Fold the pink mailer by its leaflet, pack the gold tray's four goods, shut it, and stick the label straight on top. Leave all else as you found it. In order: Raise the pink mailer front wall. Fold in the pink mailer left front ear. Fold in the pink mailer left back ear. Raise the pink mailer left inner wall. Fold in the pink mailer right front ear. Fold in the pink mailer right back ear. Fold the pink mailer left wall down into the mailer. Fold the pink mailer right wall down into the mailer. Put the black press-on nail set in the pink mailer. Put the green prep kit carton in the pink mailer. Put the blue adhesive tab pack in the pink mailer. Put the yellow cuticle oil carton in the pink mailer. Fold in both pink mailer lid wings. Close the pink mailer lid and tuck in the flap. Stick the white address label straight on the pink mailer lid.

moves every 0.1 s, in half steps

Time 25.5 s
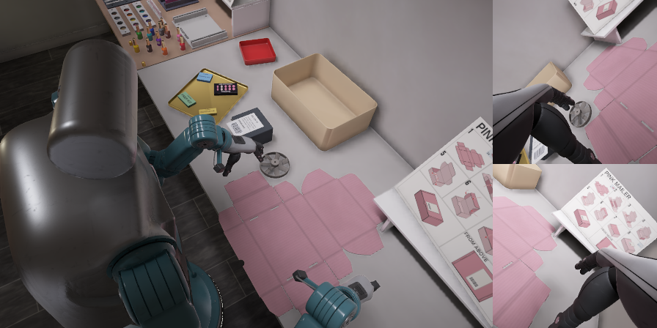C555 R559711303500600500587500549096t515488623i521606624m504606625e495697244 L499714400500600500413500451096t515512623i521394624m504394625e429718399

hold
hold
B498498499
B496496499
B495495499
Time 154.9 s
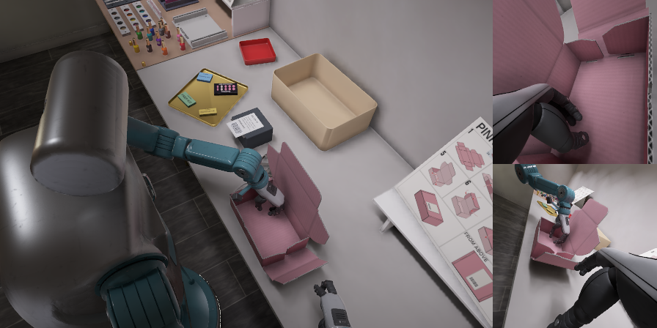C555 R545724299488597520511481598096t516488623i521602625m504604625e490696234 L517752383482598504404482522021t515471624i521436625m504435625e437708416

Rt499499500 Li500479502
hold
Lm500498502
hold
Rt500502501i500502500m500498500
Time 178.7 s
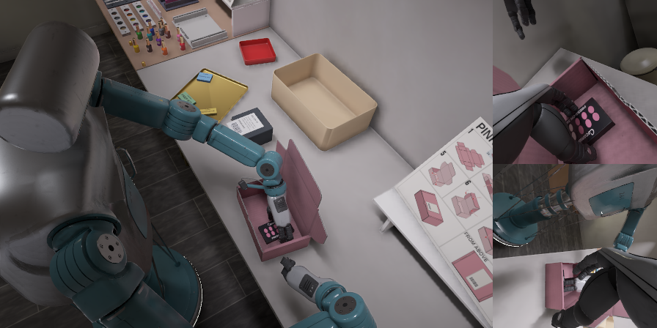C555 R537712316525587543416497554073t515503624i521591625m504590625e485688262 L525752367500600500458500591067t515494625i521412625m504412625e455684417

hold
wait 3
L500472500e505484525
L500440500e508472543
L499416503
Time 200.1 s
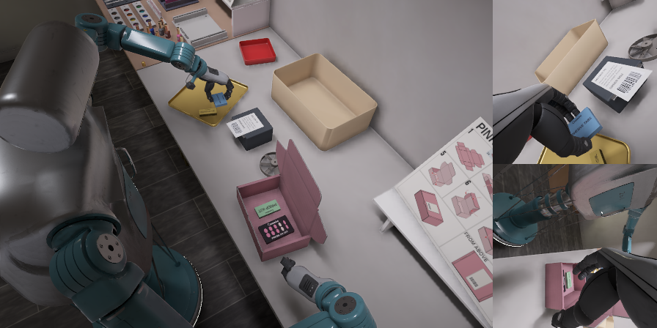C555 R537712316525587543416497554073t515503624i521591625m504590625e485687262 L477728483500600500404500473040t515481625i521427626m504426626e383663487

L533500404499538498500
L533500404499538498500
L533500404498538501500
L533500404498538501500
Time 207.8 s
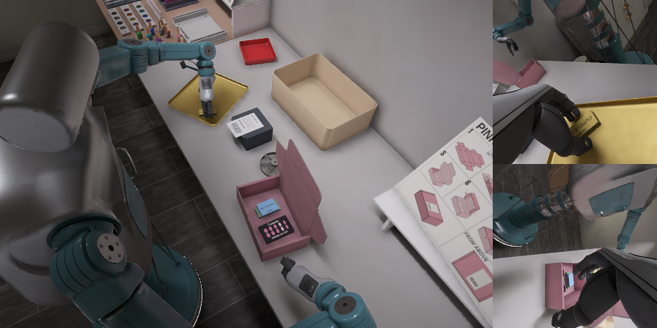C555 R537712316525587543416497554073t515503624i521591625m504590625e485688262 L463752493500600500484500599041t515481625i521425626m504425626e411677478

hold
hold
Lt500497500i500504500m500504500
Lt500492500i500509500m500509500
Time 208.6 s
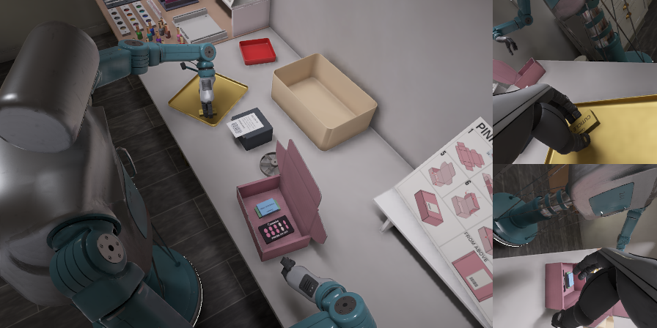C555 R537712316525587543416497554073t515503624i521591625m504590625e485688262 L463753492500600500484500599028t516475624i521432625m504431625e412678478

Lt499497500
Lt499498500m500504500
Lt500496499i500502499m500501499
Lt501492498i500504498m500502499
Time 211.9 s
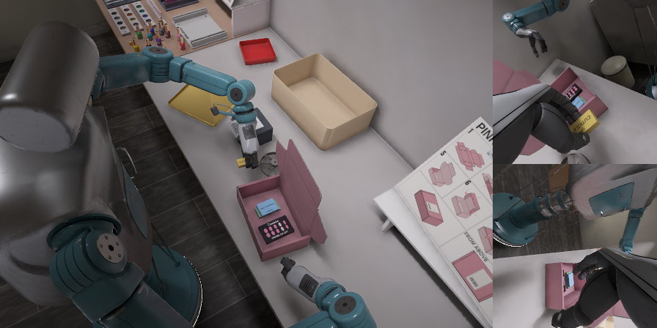C555 R537712317525587543416497554073t515503624i521591625m504590625e485688262 L502728415500600500468500595023t515473624i521436625m504435625e434676466

L545500399499494498500e557500443
L547500403499494498500
L548500405500494500500
L549498404500494500500
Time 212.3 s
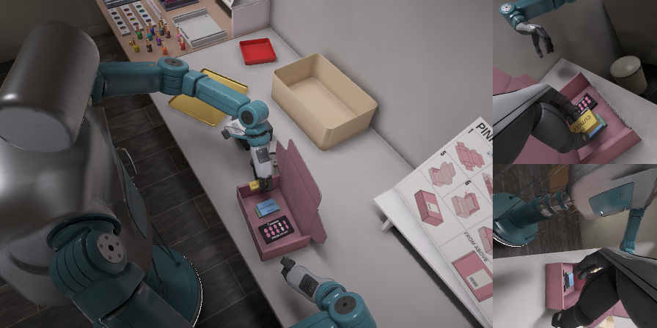C555 R537712317525587543416497554073t515503624i521591625m504590625e485688262 L512728393500600500463500593023t515473624i521436625m504435625e447676452

L549500404499494498500
L549508406499494498500
L543522414500494500500e537490406
L530554442e520498425
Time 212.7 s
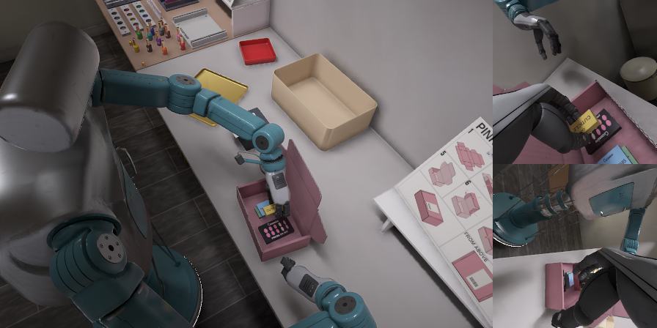C555 R537712317525587543416497554073t515503624i521591625m504590625e485688262 L522729373499600500459500591023t515473624i521436625m504435625e456675432

L515580473501498497500e504520445
L503578494
L500558500
L501542502
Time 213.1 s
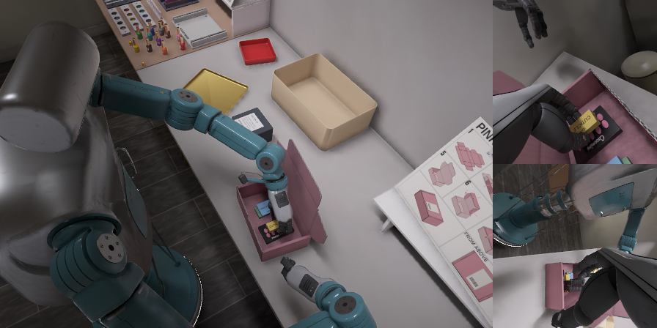C555 R537712317525587543416497554073t515503624i521591625m504590625e485688262 L525745367500600500458500591023t515473624i521436625m504435625e456680422

L500532500t501492498i500504499m500502499
L500518500t500497500i500501500m500501500
Lt500501500i500499500m500499500
Lt500502500i500499500m500499500
Lt500502500i500498500m500498500
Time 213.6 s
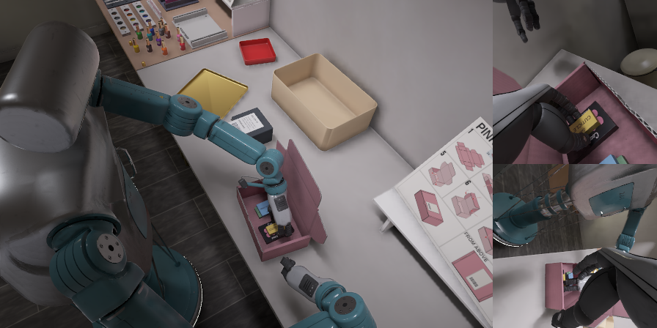C555 R537712316525587543416497554073t515503624i521591625m504590625e485688262 L525749367500600500458500591025t515474625i521434625m504434626e456681419

Lt500502500i500498500m500497500
Lt500504500i500496500m500495500
Lt500503500i500496500
hold
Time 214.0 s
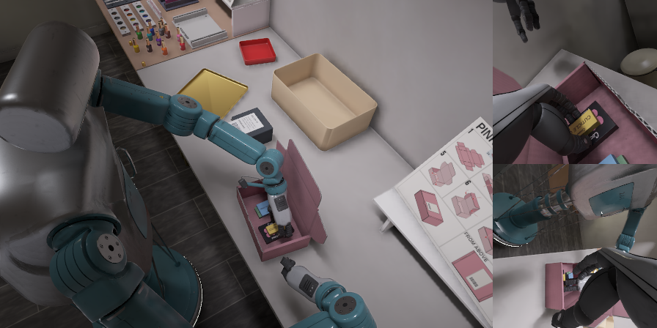C555 R537712316525587543416497554073t515503624i521591625m504590625e485688262 L525749367500600500458500591034t515478625i521430625m504429626e456681419

Li500498500
hold
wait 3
R505500509 L500472500
R510500517500502500500e509492504 L501440502
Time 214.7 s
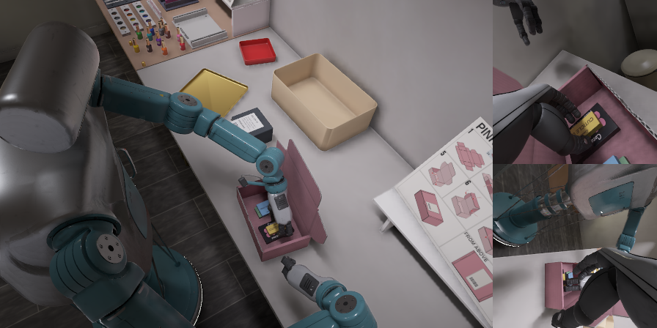C555 R538713318525587543416497554073t515503624i521591625m504590625e485688263 L525745367500600500458500591035t515479625i521429625m504429626e456681421

R513498527e512486505 L500414504
R515498531499504498500 L496404509499502498500t500502500i500498500m500497500e509450552
R519498538 L489418529501510493500t500507500i500492500m500492500e500458566
R521498541500504500500 L483442551501520486500t500513500i500487500m500487500e486476577
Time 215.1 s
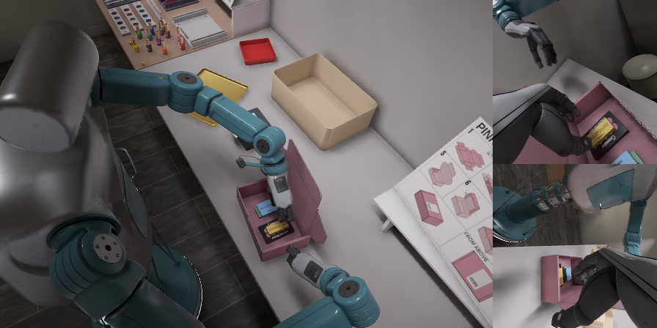C555 R541712325526587542417498556073t515503624i521591625m504590625e489686266 L524727371505600501462501593043t515482625i521424625m504424626e457672433

R523498545500506500500 L478462567500528479500t500517500i500483500m500484500e473492584
R523498545 L473472575501530477500m500488500
R520498544499504498500 L472478577502530476500
R520498544501506497500 L473478579502530476500
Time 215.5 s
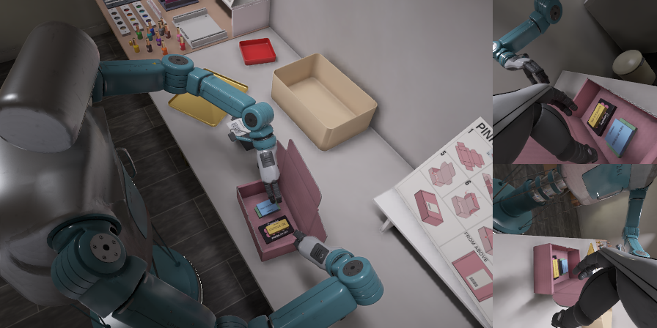C555 R545712333528587541419498558073t515503624i521591625m504590625e493686274 L520721385520598499481505598071t515496625i521410625m504410626e450671450

R522498543 L473478579502530478500
R521498541500504500500 L475480578502530478500
R513498536500504500500 L475480578502530476500
R506502531 L475478578502530476500e452494550
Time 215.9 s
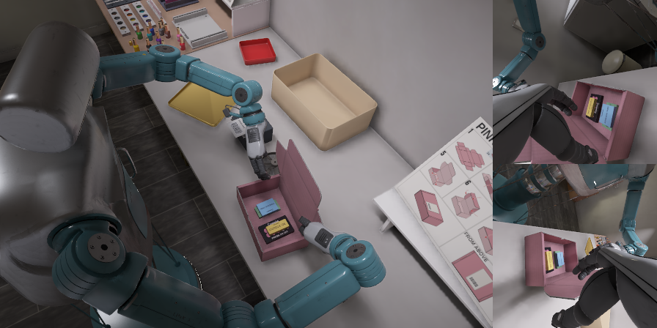C555 R549712343529587540421498561073t515503624i521591625m504590625e496685281 L514716404539592494507504600073t515497625i521409625m504410626e439672464

R499502528499502498500 L482480574502530478500e460492539
R495502528 L500482569502528478500
R493502524 L538488552501518486500
R490502524 L572490531
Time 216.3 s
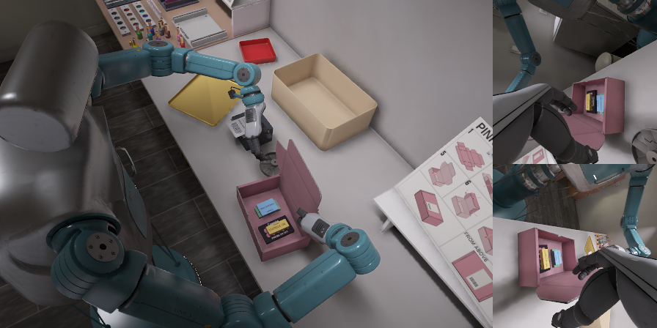C555 R549712348530587539421499562073t515503624i521591625m504590625e497686284 L516712417549586487523501597073t515498625i521409625m504410626e435671468

R490504524 L568494494
R490502524 L543500467
R491500521 L525504454
R493502516 L517504456
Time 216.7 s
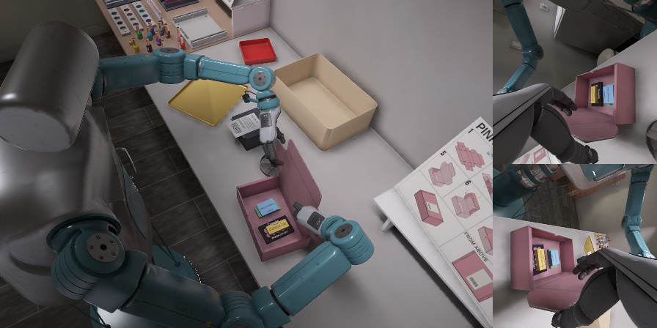C555 R546712353530587539421499562073t515503624i521591625m504590625e496687286 L527712411548586487524501597073t515498625i521409625m504410626e444670459

R496502509 L509502472
hold
hold
hold
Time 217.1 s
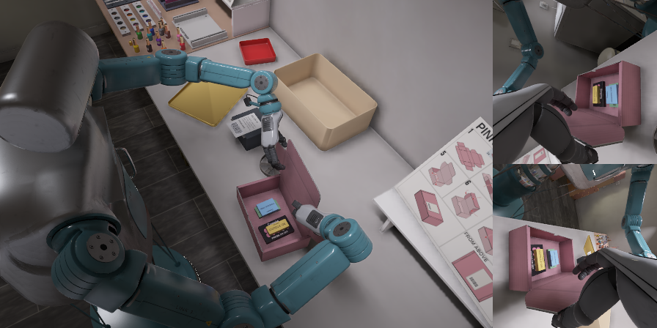C555 R546712354530587539421499562073t515502624i521591625m504590625e496687286 L528712408549586487524501597073t515498625i521409625m504410626e446670457

R498500501500514500500t500503500i500497500m500498500 L499502498500484500500t500498500i500502500m500502500e490494515
R497500502500528500500t500506500i500496500 L495502496500470500500t500497500m500501499
R494500501502534499500t501513500i500491500m500496500 L493500495500464500500t500489500i500507500m500504499
R493500499503536501500t501514500i500492500m500496500 L493500495498464501500t500497500i500504500m500504500
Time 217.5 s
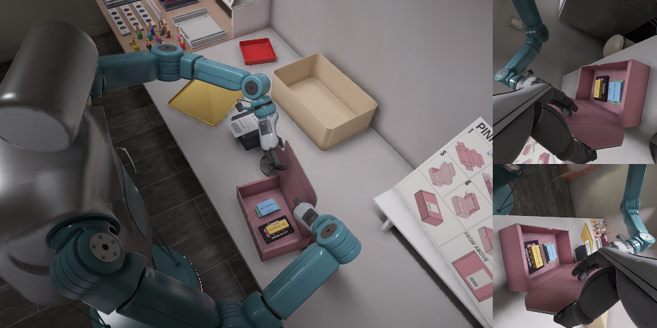C555 R545712354538587533435499576062t515509624i521585625m504589625e493690283 L527713408550587498503501600065t515492625i521414625m504411625e442669461

R493500499501536502500t501518499i500489500m500494500 L494500494498464501500t500497500i500502500m500502500
R489502501501536502500t501518498i500490500m500493499 L492500493498462501500t501490500i500505500m500505500
R487502501503538501500t502517497i500488499m500487499 L489502492497462499500t502480499i500511500m499507500
R485500502503538501500t502511498i500492499 L490502490497462499500t502478498i500512499m499507499
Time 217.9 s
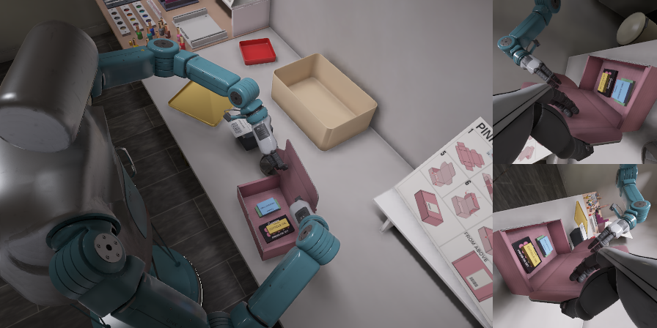C555 R543713354544587523458498591034t515526623i521572625m505580625e488695278 L525713407549586510476502597050t514483624i521422625m505415625e439668465

R486500503502538499500t501502500i500498500m500494500 L491502489498462501500t502478496i500515498m499512499
R484500504502536499500t500494501i500505500 L492500486497464499500t502483496i500513498m500513499
R484500504503532501500t500490502i500508501m499501501 L491500484497468499500t501492498i500507499
R487500505503528501500t501493501i500504500m499500501 L492500486497472499500t501497500e503510494
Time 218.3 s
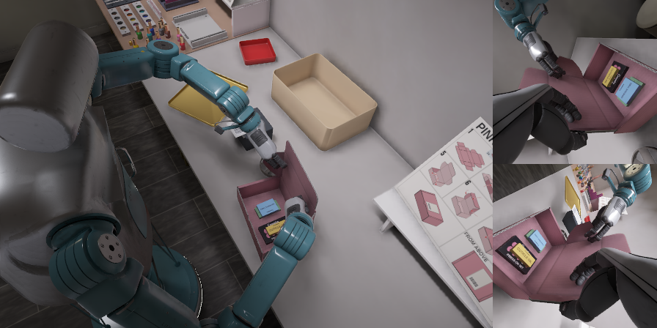C555 R541713354549586513480497598038t514521624i521574625m505575624e483698275 L523713405546587520455503589023t515469622i521435624m505427624e438670465

R488500507503524501500t502496501i500501501 L492500486497476499500t501502501i500497501m500501500
R488502507503520501500t502501500i500497500m499499501 L493498488499478498500t501506502i500495502m499499501
R489502504500516500500t502506500 L494500490500484500500t501508501i500493501m499498501
R489500501500510500500t503516498i500493499m500498500 L495500491500488500500t501503501i500497501m499500501
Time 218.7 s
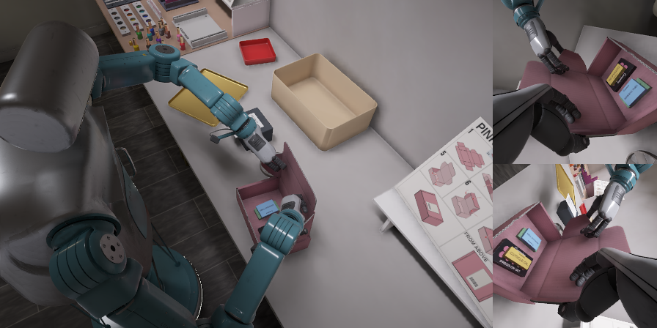C555 R538713355550586506496495600040t514518624i521574625m504574625e480701276 L521713403543586526441505581033t514477624i521429625m504429625e439672464

R492500502503500501500t503524495i500488497m500495498 L496500493497498499500t502501501m500501501
R496500500503492501500t503523494i500488497m500494498 L495500496497508499500t502500501i500502501m500501501
R497500499502488499500t502520494i500489497m500492498 L497500499500514500500t502495499i500502499
R497500499502486499500t501511497i500494499 L497502499500514500500t502487497i500506498m500502499
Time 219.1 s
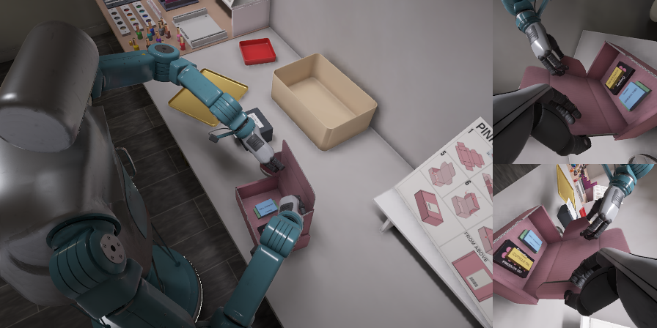C555 R537713355550586510492494599012t516538621i521561622m504568623e480701274 L520713402545586523445506583034t514479625i521430626m504430625e438672464

R497500499501484502500t501508498i500496500m500495500 L497502499498514501500t502480495i500510497m500504498
R497500499501484502500t501503500i500500501m500498501 L497500499497514499500t502480495i500509498m500505498
R498498501502486499500t501505498i500499500m500499500 L497500499499514498500t502484496i500507499
R497498499502486499500t501503499i500501500 L496500497499514498500t501492498i500502500
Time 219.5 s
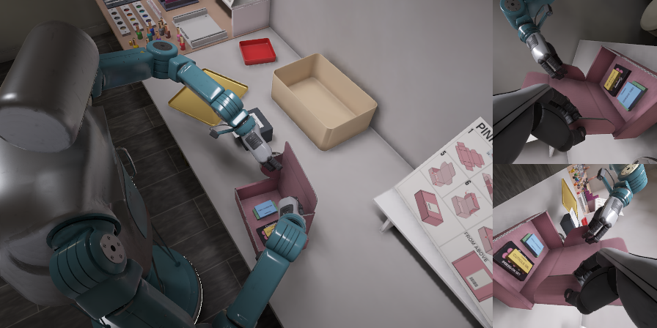C555 R536713355548586516480493598005t516540621i521558622m504563623e480700273 L520713402548586517455507589009t516462621i521441623m504435623e437671466

R497500499502484499500t501506498i500499500 L496500497498514501500t501493498i500502500
R497500499503484501500t500503499i500501500 L497500499498514501500t501497499i500499500
R497500499501486502500t500505498i500499500 L497500499499514498500t501495498i500501499
R497500499500486500500t500503499i500501500 L497500499499514498500t500497499i500499500
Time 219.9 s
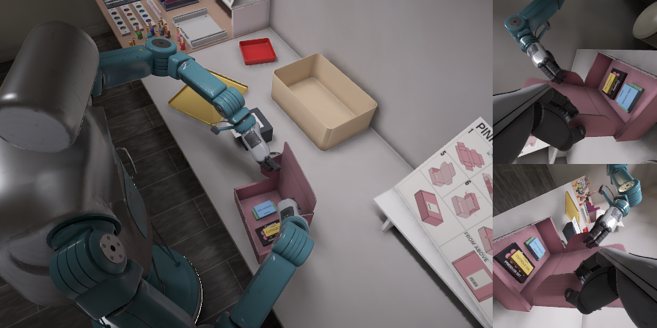C555 R536713354545586522471492595005t516541621i521558622m504563623e481699272 L519713402549586512464508593008t516461621i521441623m504435623e436669467

R497500499502486499500t501507497i500498499m500499500 L497500499497514499500t500495498i500501500
R499498498503486501500 L499500498497512499500t501494498i500501500m500501500
Rt501511496i500493498m500495499 L499500498500508500500t501488496i500508498m500506499
Ri500493499 Lm500506499
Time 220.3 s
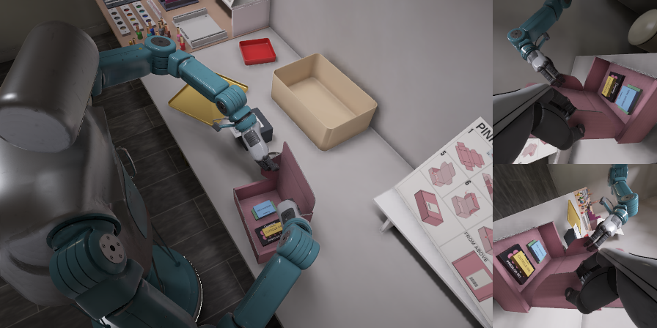C555 R535713354543586527462490592003t517542620i521558622m504562623e482698272 L519713401550586507472509595004t517459620i521443622m504437623e436668468

R498500501m500496500 Lm500506499
Rt501511496i499493498m500497500 Lt501489496i499507498m500504499
Rt501512495i499492497m500497500 Lm500503500
Rt501513495 Lt501488496
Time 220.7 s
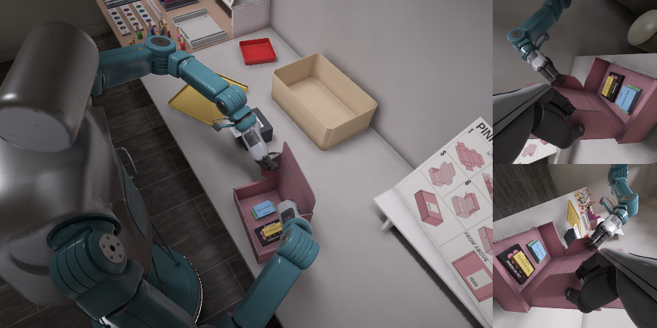C555 R535713354543586527462490592000t517542621i520557623m504556622e482698272 L519713401550586507472509596000t517458621i520444623m504443622e436668468

Rt501513495i500491497m500498500 Lt501487495i500508497m500502500
R497500499t501514495 L499500498i500509497m500503500
R486508492501500497500m500499500 L486506492501500497500t501487495i500510497
R473516485501500493500i500490497m500498500 L472514486502500495500
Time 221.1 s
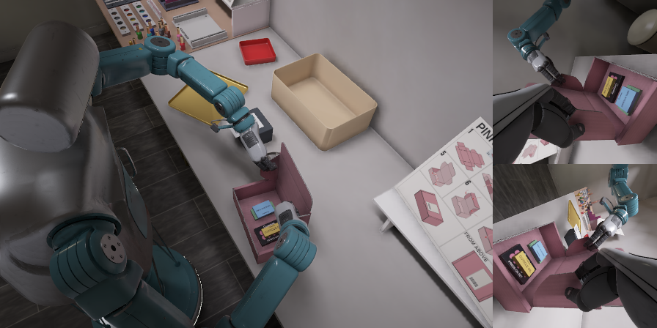C555 R534713354544586527463490592000t516543621i521557623m504555622e481698270 L518713401551586507472509596000t517458621i521445623m504445623e435669468

R468522484503500489500t501514495 L465522483503500489500t501485494i499510496m500503499
R468528484506498485500i500488496 L465528483505500484500t501484494i499511496
R470534487507498480500t501515494m500497499 L467536486509500479500
R474540490508498473500i499487495 L469540490510498476500
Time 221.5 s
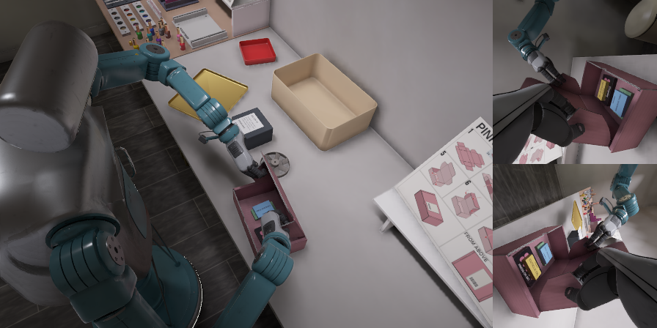C555 R527718350555577531461491592000t516543622i522557624m504554623e471701263 L510719397563577511473508596000t516457622i520444624m504445623e429676470

R478546489509498472500 L474546494510498474500i500512495
R482548489509498472500 L477546497510498474500
R487546489508498473500 L480544497509498475500
R488540491508500477500 L484540500508498477500
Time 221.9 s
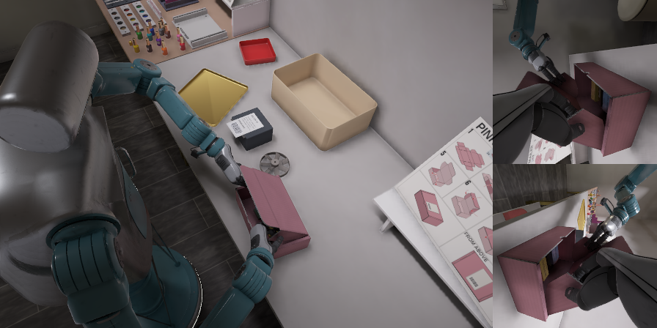C555 R523727348569562537458493590000t516543622i521556624m504555623e457704257 L506727397576563516474507596000t516457622i521444624m504444623e419689468

R494526494504500486500 L491528500506498485500
hold
hold
hold
Rt502512495i499491496m501498499
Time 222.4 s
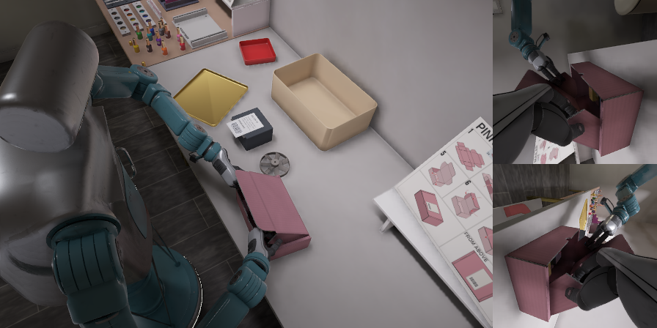C555 R523729347572559538458494590000t516543622i521556624m504555623e454704255 L505729397579559518473506596000t516457622i521444624m504444623e415694466

Rt501504499i500497499m500499500
Rt500499500i500501500m500501500
R500502500t500499500i500501500
Rt500498500i500502500m500502500
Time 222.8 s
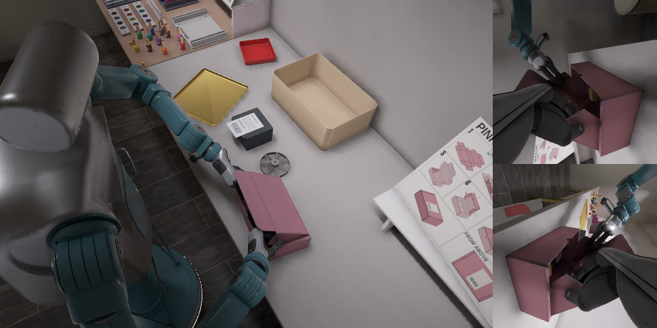C555 R523729347572559537458494590001t515541622i521557624m504556623e454704255 L505729397579559518473506596000t516457622i521444624m504444623e415694466

Rt500498500i500503500m500503500
Rt500493500i500506500m500506500
Rt500488501i500507501m500508501
Rt500486501i500506501m500507501
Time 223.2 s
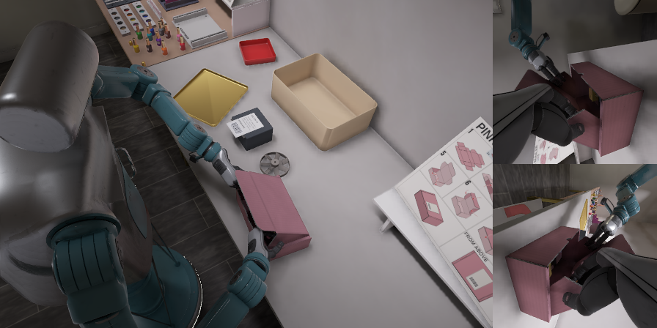C555 R523729347571559537458494590016t515532623i521563625m504563624e454704255 L505729397579559518473506596000t516457622i521444624m504444623e415694466

Rt500491502i500504501m500505502
Rt500497501i500503500
Ri500502500 Lt503485493i500513494m501503499
Rm500501500
hold
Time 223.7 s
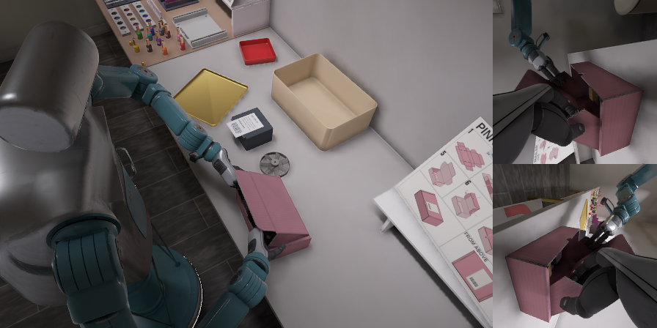C555 R523729347571559537458494590025t515526624i521567625m504567625e454704255 L505729397579559518473506596000t516457622i522445624m504444623e415694466

L500504500
R494496497
R482490492
R461476479
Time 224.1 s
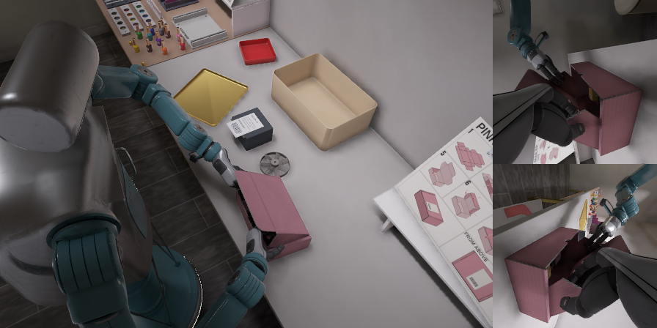C555 R521728347572559537458494590026t515526624i521567625m504567625e452703254 L505729397579559518473506596000t516457622i522445624m505444624e415694466

R447466468501500502500e458474457
R470474455502500508500
R505490447504500516500t500497500i500503500m500503500
R524496441506502527500t500491500i500509500m500509500
